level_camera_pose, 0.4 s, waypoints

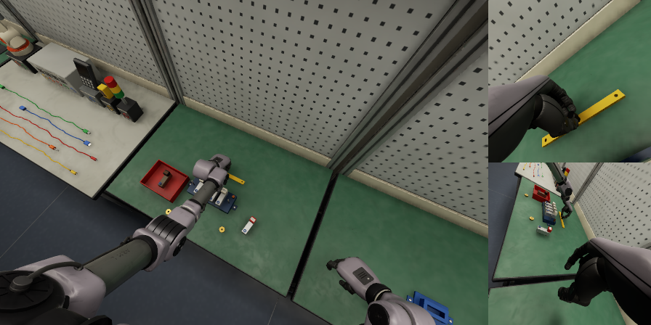R 291 758 -16, 0 100 0, -46 0 89, 21, tips 15 21 124, 23 72 125, 5 43 74, -11 40 66, -27 37 59. L -92 946 422, 0 100 -1, -45 -1 -89, 11, tips 15 -34 124, 22 -60 125, 5 -59 125, -11 -40 65, -27 -37 59. Base. Camera 1806, 0 90 44, 100 0 0
R573689246500600500454500589021t500500500i500500500m500500500r500500500l500500500 L477737356500600499455499411011t500500500i500500500m500500500r500500500l500500500 B500500500

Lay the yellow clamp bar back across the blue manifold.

Ri499499500r500500499 L477727356500600499454499411000t502482494i499509497m500509496r500500496l500500496
